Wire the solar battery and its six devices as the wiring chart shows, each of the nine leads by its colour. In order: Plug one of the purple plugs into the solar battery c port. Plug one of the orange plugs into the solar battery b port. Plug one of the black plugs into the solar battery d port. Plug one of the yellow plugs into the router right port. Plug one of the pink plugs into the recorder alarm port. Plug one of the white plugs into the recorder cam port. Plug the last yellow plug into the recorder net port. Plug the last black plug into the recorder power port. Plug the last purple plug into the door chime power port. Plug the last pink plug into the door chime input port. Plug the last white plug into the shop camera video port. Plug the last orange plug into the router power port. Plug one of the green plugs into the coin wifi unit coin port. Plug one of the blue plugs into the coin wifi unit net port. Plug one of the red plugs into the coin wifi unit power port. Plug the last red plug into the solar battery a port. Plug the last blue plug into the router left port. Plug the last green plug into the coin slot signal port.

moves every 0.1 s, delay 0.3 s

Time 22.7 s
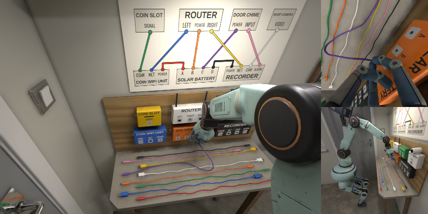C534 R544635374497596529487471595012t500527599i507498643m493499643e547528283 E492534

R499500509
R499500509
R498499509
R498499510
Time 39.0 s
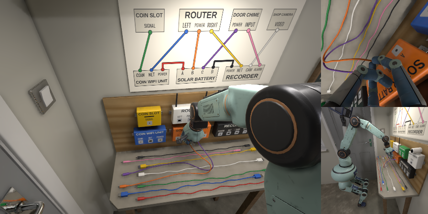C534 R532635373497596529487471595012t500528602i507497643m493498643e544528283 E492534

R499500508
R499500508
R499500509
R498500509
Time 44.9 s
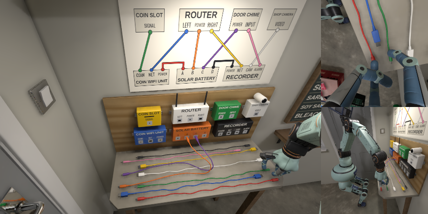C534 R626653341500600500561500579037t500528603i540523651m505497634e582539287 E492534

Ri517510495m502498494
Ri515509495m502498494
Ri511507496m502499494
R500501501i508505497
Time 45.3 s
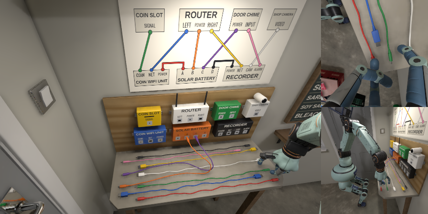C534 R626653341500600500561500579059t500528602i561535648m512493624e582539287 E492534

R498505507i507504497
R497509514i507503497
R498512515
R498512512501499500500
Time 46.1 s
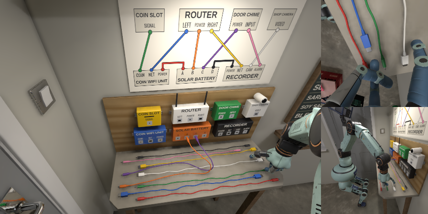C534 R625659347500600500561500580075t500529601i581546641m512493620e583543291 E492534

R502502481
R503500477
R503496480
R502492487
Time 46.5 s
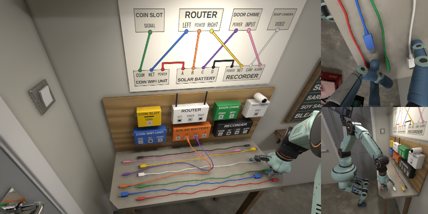C534 R625662343500600500561500579075t500529601i581546641m512493620e584544292 E492534

R500489503
R499488520
R499492534
R499497542
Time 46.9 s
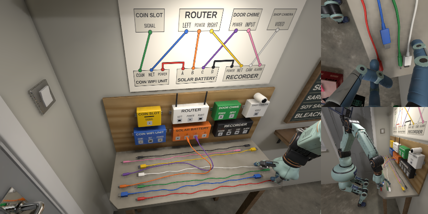C534 R626660337500600501561500579075t500529602i581546641m513493620e584540288 E492534

R499499543
R499500539
R498503530
R498506521
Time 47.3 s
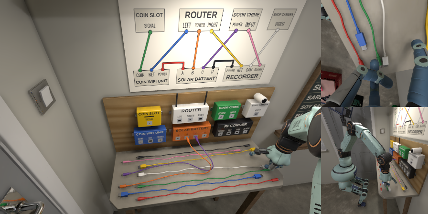C534 R626657352500600500561500579075t500529601i581546641m512493620e584545292 E492534

R499509511
R500510503
R501510495
R501507489
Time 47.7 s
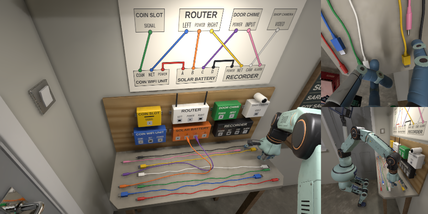C534 R625658364500600500561500579075t500529601i581546641m512493620e585554299 E492534

R502503483
R503501478
R503500476
R503500474
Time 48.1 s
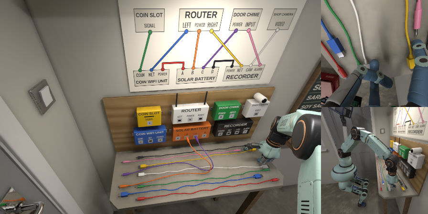C534 R625662361500600500561500579075t500529601i581546641m512493620e585554299 E492534

R503500475
R503499477
R502493483
R499488492
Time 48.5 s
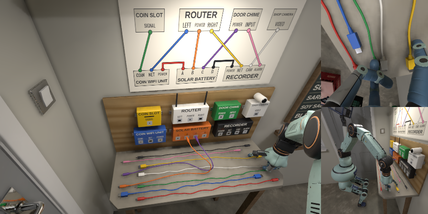C534 R627662350500600501561500580075t500529601i581546641m512493620e585548295 E492534

R487488503
R474491514
R465494520
R461497522
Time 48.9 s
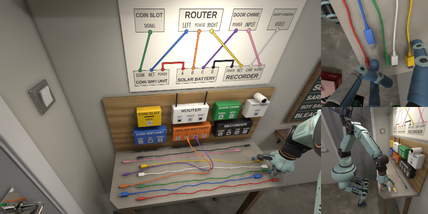C534 R626659344500600501561500579075t500529601i581546641m512493620e584543291 E492534

R462499522
R466500523
R478503522
R489505520500500500500
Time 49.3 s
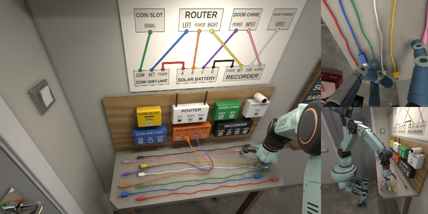C534 R611657353500600500561500580075t500529601i581546641m512493620e577542292 E492534

R497508512
R499510504
R501510497
R501509492
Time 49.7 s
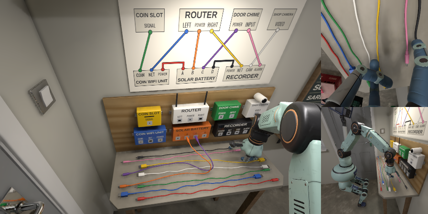C534 R603658362500600500561500579075t500529602i581546641m513493620e573545297 E492534

R502505485
R503501478
R503500475
R503499476
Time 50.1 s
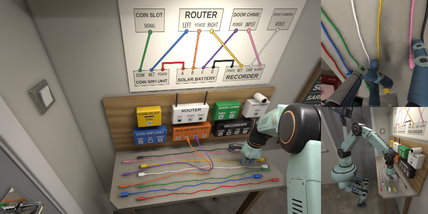C534 R603662360500600500561500579076t500529601i582547640m512493620e573546298 E492534

R503495481i499500501
R503490489
R510488504
R518490517
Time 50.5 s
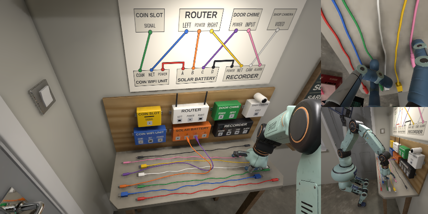C534 R605662349500600501561499579076t500529601i582547640m512493620e573541293 E492534

R526494526
R531497531
R532499533
R529500532
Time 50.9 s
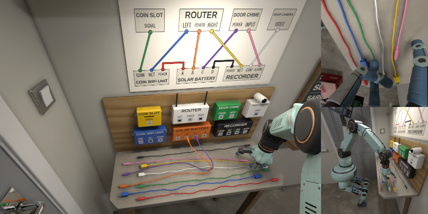C534 R610657353500600500561500579075t500529601i582547641m512493620e575541292 E492534

R518501529
R506504524
R501508515
R500511506
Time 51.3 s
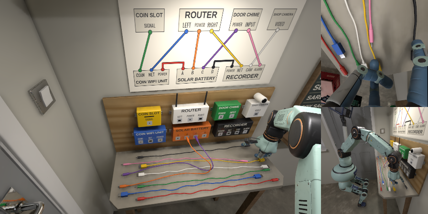C534 R623657366500600500561500579075t500529601i581547641m512493620e583553299 E492534

R501510500
R501509495
R501505487
R502501479
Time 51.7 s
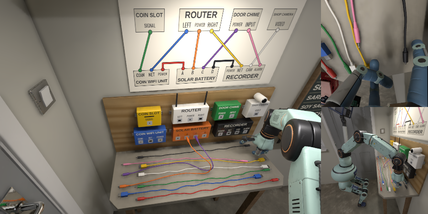C534 R623660372500600500561500579075t500529601i581547641m513493620e585561303 E492534

R503500475
R503500475
R503500475
R503499476
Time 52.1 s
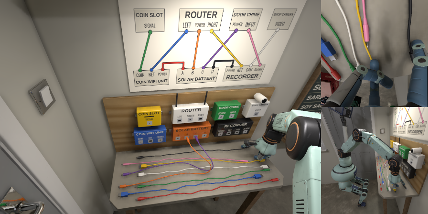C534 R624662365500600500561499579075t500529601i582547641m512493620e585558301 E492534

R503497478
R503493483
R501488490
R500484498
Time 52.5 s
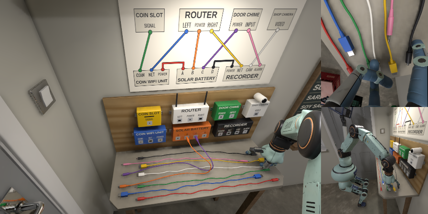C534 R626662355500600501561499579076t500529602i582547641m513492620e585550297 E492534

R500490500
R500496501
hold
R500500500
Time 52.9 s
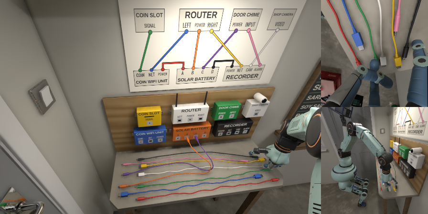C534 R626657351500600501561499579075t500529601i582547641m512493620e584546293 E492534

Ri495497503m497502507
Ri494496503m489506512
Ri484491508m489507512
Ri483490507m488507511
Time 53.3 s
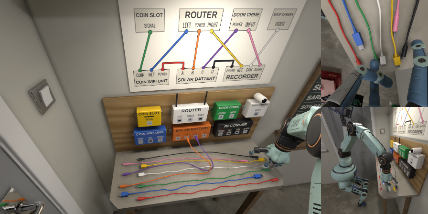C534 R626656351500600500561500579075t500529601i581547641m512493620e584545293 E492534

Ri483490506m487508510
Ri483490505m486508509
Ri483490503m489507507
Ri483490502m492505506
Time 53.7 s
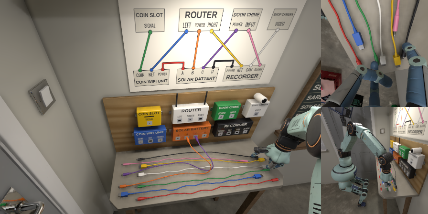C534 R626656351500600500561500579053t500528603i565537649m500500635e584545293 E492534

Ri483490501m495503505
Ri483490499m496502503
Ri483490498
Ri484491497
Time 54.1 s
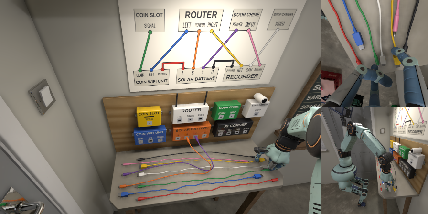C534 R626656351500600500561500579047t500528603i545526653m486508644e584545293 E492534

Ri488493497
R500499500i491495496
R499493502500502500500i494497496
R499487506500505500500
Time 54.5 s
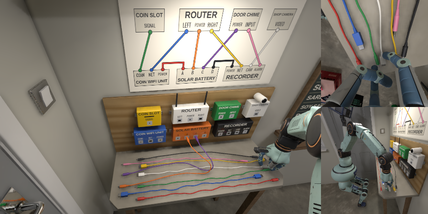C534 R626656351500600500561500579034t500528603i524514651m484509646e584545293 E492534

R498487511501510500500
R496490516501514499500
R495491519501517499500
R495490520501518499500
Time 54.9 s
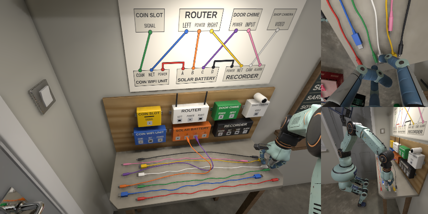C534 R626652353500600501565499576028t500528603i517510647m484509646e583545293 E492534

R496490520501518499500
R496490520501517499500
R495490520500517499500
R496491518500516499500
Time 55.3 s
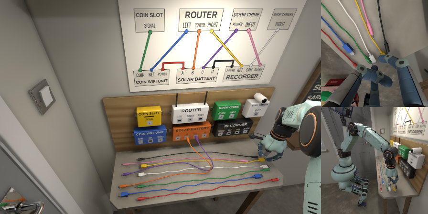C534 R624648361502600502582497557028t500528603i517510646m484509646e582546294 E492534

R497494514501513499500
R498495510501509499500
hold
R500500501500501500500
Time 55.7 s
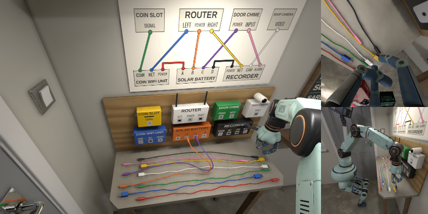C534 R622644369504600501594495535028t500528603i517510646m484509646e581549298 E492534

R500500500
hold
R499501500
R496509499
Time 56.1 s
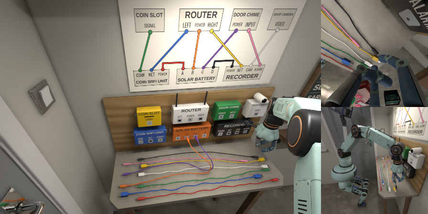C534 R622643371505600501596495529028t500528603i517510646m484509646e580551299 E492534

R493517498
R490524499
R488528500
R491526501
R495522501
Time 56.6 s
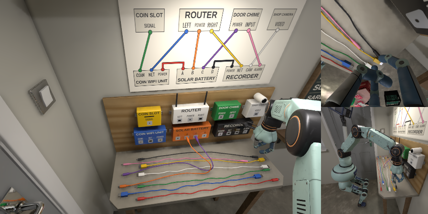C534 R620647371505600501596495529028t500528603i517510646m484509646e580551299 E492534

R498515502
R499510502
R500505501
hold
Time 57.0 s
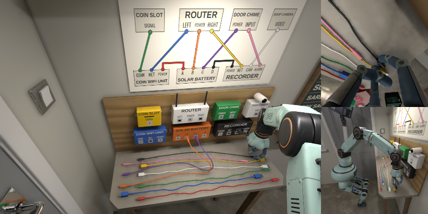C534 R616658371505600501596495529028t500528603i517510646m484509646e579555302 E492534

Ri500500501
Rm500501501
hold
R500499500m499501502
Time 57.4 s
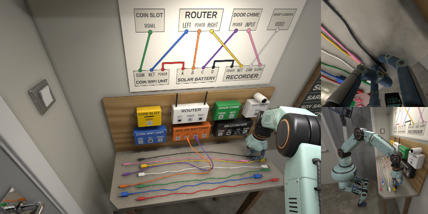C534 R616660372505600502596495529028t500528603i517510646m484509646e579556303 E492534

R500498500
Rm499501501
R501500500
Rm501500499
Rm501499499
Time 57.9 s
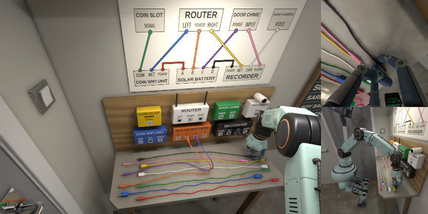C534 R616660372505600502596495529029t500528603i517510647m483510648e579556302 E492534

Rm501499499
hold
hold
hold
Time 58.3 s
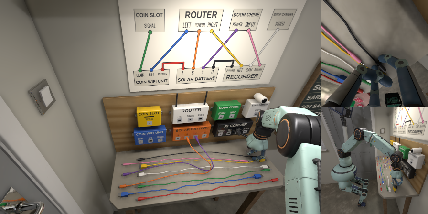C534 R616660372505600502596495529028t500528603i517510647m484510647e579556303 E492534

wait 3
Ri491494499m509495499
Ri489493496m511493496
Ri488493495m512493496
Ri490495495m509495495
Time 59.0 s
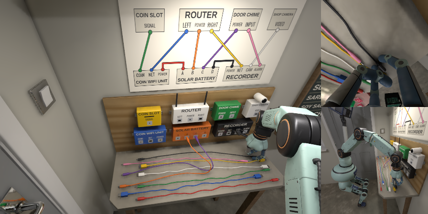C534 R616660372505600502596495529027t500528603i516510647m484509647e579556303 E492534

Rm510495495
Ri488495494m514495492
Rt500500498i486495492m515496491
Rt500499497i485496491m517498489
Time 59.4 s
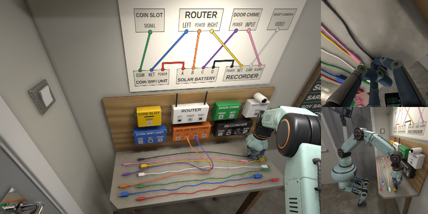C534 R616660372505600502596495529012t500528603i506503644m493502644e579556303 E492534

Ri483498490m519500490
Ri482500489m519502489
Ri481501489m519502489
hold
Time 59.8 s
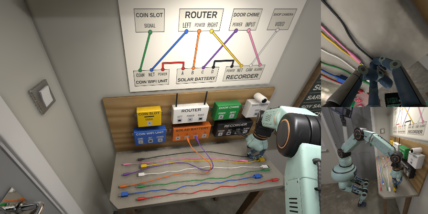C534 R616660372505600502596495529010t500528600i506501644m494499643e579556303 E492534

Rt500501501i503502502m497502502
R500500500t500501502i510506502m491505502
Rt500501503
Rt500500501i510505502m491506502
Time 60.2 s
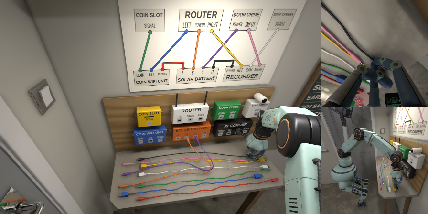C534 R616660372505600502596495529010t500527600i506503644m495502644e579556303 E492534

Rt500499498i505502501m494504501
hold
hold
hold
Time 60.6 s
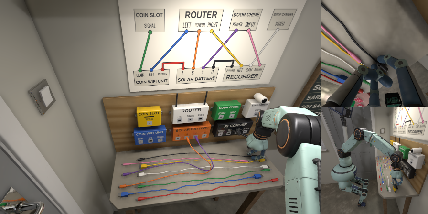C534 R616660372505600502596495529025t500528602i516509646m486508646e579556302 E492534

hold
Rt500501501
hold
Rt500501502
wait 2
R500494499
R500485498
R504475497
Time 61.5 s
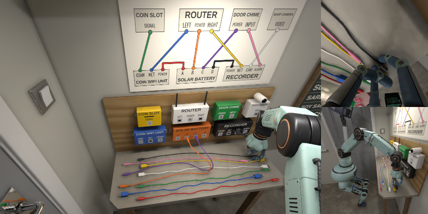C534 R616660372505600502596495529028t500529602i517509647m483509646e579556303 E492534

R511467498
R513469500
R511476501
R506487502
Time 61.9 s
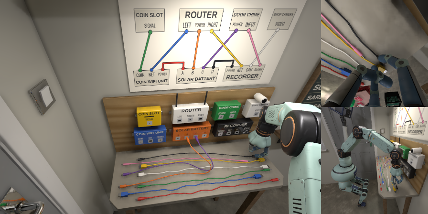C534 R618652371505600502596495529028t500529602i517509647m483509646e579552300 E492534

R502496501
hold
hold
R506500496
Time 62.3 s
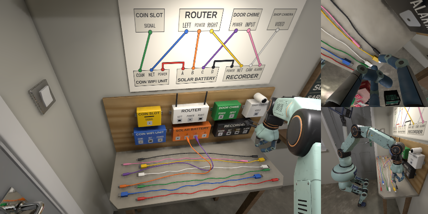C534 R622643371505600502596495529029t500529602i517509647m483509646e580550298 E492534

R512500491
R518500486
R522500484
R520500486
R514500489
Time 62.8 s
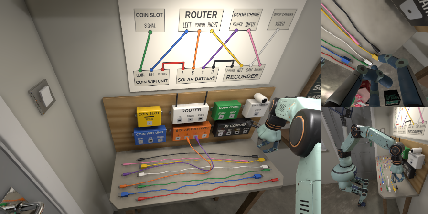C534 R624643369505600501596495529028t500528602i517509647m483509646e581550298 E492534

R508500494
hold
hold
hold
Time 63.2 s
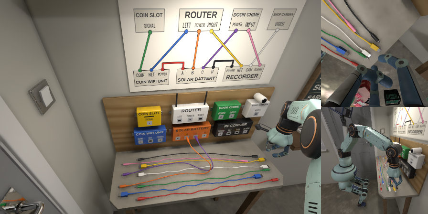C534 R632643363505600502596495529029t500529602i517509647m483509646e585549295 E492534

R493504504
R486510508500499500500
R480516512
R477520514500499500500
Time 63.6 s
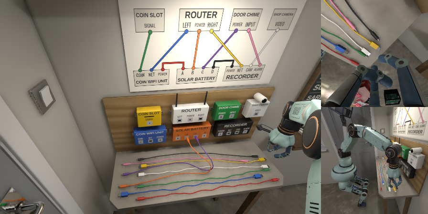C534 R633643363505600501596495529028t500529602i517509647m483509646e585549295 E492534

R476521515
R479520513
R486520508
R492518504
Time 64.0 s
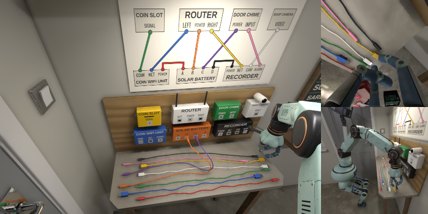C534 R625650368505600501595495530028t500529602i517509647m483509646e582551298 E492534

R497514502
R500510502500499500500
R500505501
hold
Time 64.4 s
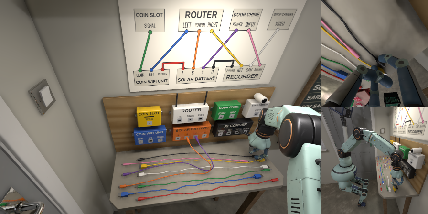C534 R618658372505600501595495530029t500529602i517509647m483509646e580556302 E492534

Ri500501501m500501501
Ri500501501
Ri500502501m501502501
R500500500i501502501m501502501
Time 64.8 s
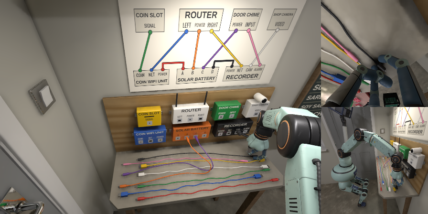C534 R618660372505600502595495531028t500528602i516509646m483509646e580557303 E492534

R500498500
R500499501
R500500500i500499500m500499500
Ri500499499
R500500500m499498499
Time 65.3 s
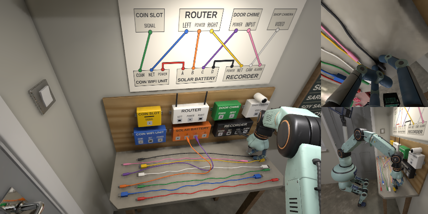C534 R618660372505600501595495531029t500529602i517511647m484511647e580557303 E492534

hold
hold
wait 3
Ri493496500m507496500
Ri490494497m511494497
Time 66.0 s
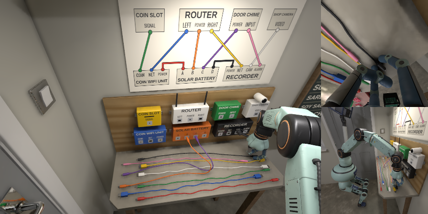C534 R618660372505600501595495531029t500529602i517510646m483509647e580557303 E492534

Ri489493496m511494496
Ri489493495m511494495
Ri489494495m512494494
Ri488495495m513495494
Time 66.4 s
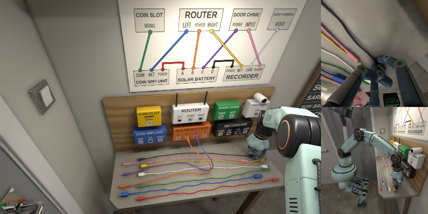C534 R618660372505600501595495531021t500529602i512507646m488506646e580557303 E492534

Rt500499498i486496493m515497492
Ri484498491m518498490
Ri482499490m519501490
Ri481501489m520502489
